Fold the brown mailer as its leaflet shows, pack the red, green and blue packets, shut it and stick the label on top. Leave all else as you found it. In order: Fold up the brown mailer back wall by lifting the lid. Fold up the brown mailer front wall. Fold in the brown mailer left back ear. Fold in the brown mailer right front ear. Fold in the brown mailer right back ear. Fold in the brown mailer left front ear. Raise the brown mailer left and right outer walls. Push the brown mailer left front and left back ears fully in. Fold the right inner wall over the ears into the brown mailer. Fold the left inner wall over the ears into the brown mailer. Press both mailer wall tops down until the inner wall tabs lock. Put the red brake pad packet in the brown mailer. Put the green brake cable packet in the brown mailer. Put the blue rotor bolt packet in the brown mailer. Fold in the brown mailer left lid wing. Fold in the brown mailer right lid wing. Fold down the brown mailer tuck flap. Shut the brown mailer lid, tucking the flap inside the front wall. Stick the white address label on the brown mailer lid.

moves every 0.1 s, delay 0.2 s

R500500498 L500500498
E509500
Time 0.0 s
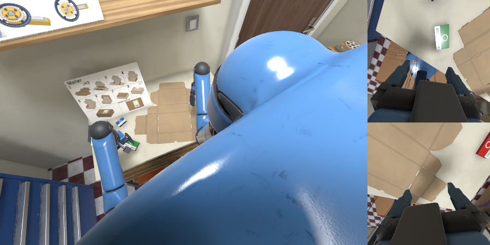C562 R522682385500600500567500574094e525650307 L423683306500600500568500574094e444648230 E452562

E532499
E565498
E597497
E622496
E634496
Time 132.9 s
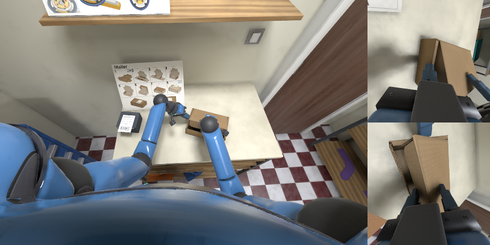C560 R536682349515586549526449582055e555654246 L509691367562578509577441475000e458649283 E508560

R498512485499500500500
R497512484
R497514487
R498515492 L502511499
R500516495
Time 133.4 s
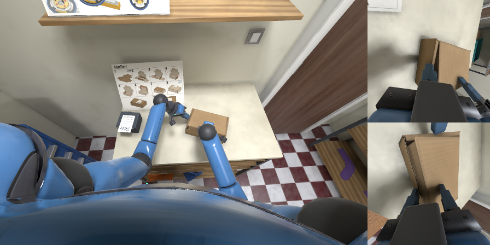C560 R534688342515586549525449582054e557655240 L509691367562578509577441475000e458649283 E508560

R501513499
R501511500
hold
hold
hold
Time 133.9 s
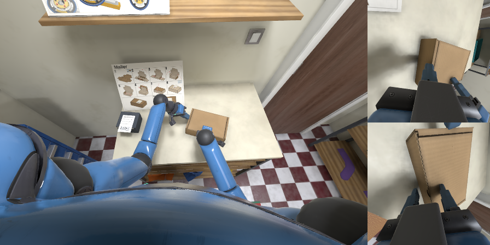C560 R533694340515586548526449582054e558655238 L509691367562578509577441475000e458649283 E508560

R501488499 L490492497499496502511
R502474499 L476476494498490501530
R504470500499499503500 L460472489498482499500
R509473500499499506460 L445481481496475498500
R515478504498499509460 L436490476494470496500
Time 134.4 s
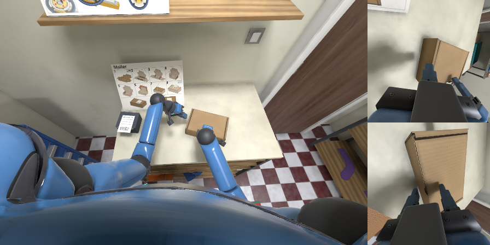C561 R533686339514587548526450583053e557655237 L501684364561578513579441485003e454651275 E508560

R522484508497498513460 L432496475494468495500
R529491513496497516460 L431500476494467496500
R533497517496496519463 L431503476494467496500
R535500518496496520500 L430505476493467496500
R535501516495496520500 L429506475493466496500
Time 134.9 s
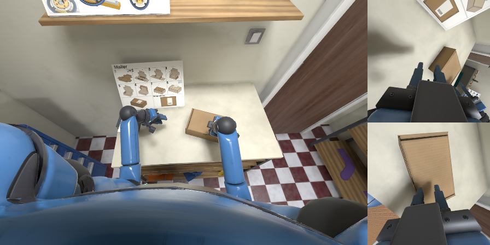C560 R545677344491590543533462587015e558654245 L465680353552577538568436536030e451655252 E508560

R534502516495496520500 L429508474494466497500
R534502516495497520500 L428509473494467497500
R534501516495497520500 L428510473493467496500
R532501515496497518500 L433510475494469496500
R520501509498498511500 L459506484496481498500
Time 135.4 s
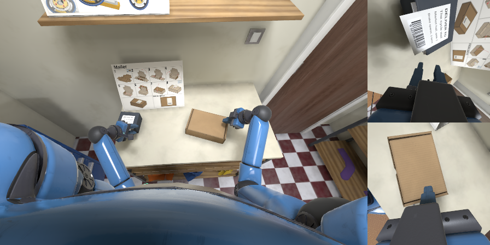C560 R563677354454582533537484592000e568650263 L425684340529579554527439575030e457654244 E508560

R507501502 L486502493498493500500
R501501498500500500500
L500500498500499501500
hold
R501501499 L502502501
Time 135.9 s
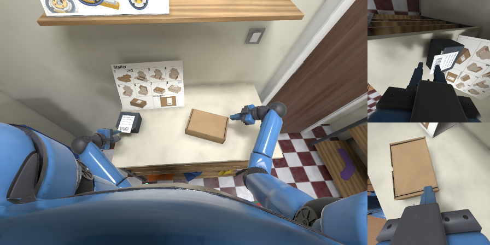C561 R570677357442576529536492593000e573648267 L411686334519581556507442581030e457654245 E508560

L506506510
L509509519
L510508520
L508505517
L504501509
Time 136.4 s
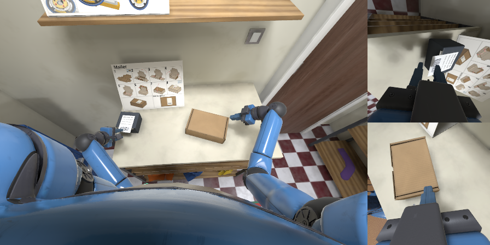C561 R570677357442576529536492593000e573648267 L413688340518581556506443582030e455655246 E508560

hold
hold
L502500499500501500470
hold
hold
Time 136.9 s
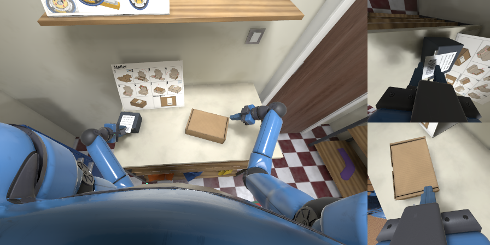C560 R570677357442576529536492593000e573648267 L414689344518581556507443582030e454655247 E508560

hold
hold
hold
hold
hold
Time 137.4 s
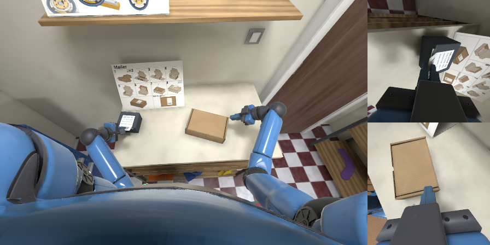C560 R570677358442576529536492593000e572648268 L414687345518580557508441580007e453655248 E508560

hold
hold
R500499500 L501493498496499499500
R500498500 L501475498494499499500
L504460494
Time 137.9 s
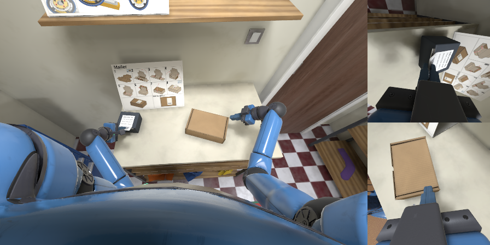C560 R570677357442576529536492593000e572648267 L414685345518580558507441580001e453655248 E508560

R501499498 L510451496
L528460498501502499500
L546473502502503499500
L562486505503503499500
L572494507504504499500
